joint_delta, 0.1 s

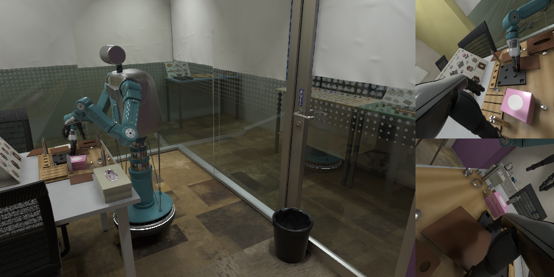R joints 27 21 -39 103 48 -70 -51, 430 -46 787, 23 1 -97, 2 100 1, 95, tips 15 -8 124, 21 103 125, 4 102 125. L joints 25 39 0 129 64 -98 -8, 418 252 972, 0 0 -100, -71 70 0, 96, tips 15 12 123, 21 -106 124, 4 -106 125. Torso joints 299. Base. Camera 530 2005 1517, -45 -82 -34, -87 49 -2

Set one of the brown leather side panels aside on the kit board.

R503501501508501493506485t501512502i500491503m500496500 Li500500500
